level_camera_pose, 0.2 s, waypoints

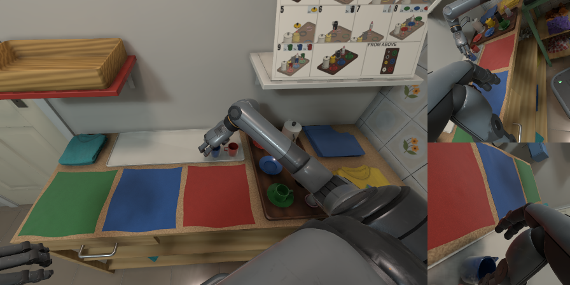R 3 575 489, -13 93 34, -86 6 -50, 74, tips 16 1 124, 28 92 125, 6 92 125, -13 40 66. L -370 422 21, 0 100 0, -79 0 -61, 96, tips 17 13 122, 29 -106 123, 6 -107 125, -18 -107 121. Base. Head -28 48. Camera 659, 0 74 67, 100 0 0
R501644372487593534414506450074t500500500i500500500m500500500r500500500 L407605255500600500421500439096t500500500i500500500m500500500r500500500 B500500500 E500500

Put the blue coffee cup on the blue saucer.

R500644374480592533422506437074m500499500 E501500
